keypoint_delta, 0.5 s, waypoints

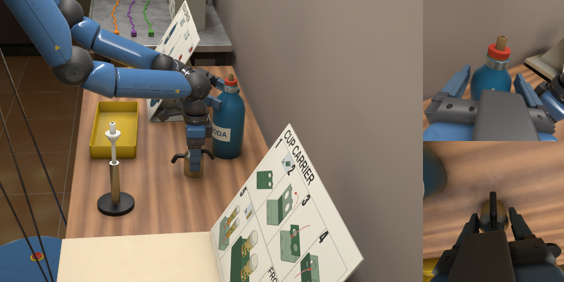R -13 850 1427, 0 100 0, 8 0 -100, 64. L 73 717 1559, 84 18 -51, -51 0 -86, 94. Base. Camera 894, 2 48 88, 100 -4 0

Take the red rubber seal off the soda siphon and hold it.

R506395496515499487519501524 L459433525518515535477514466 B500500500
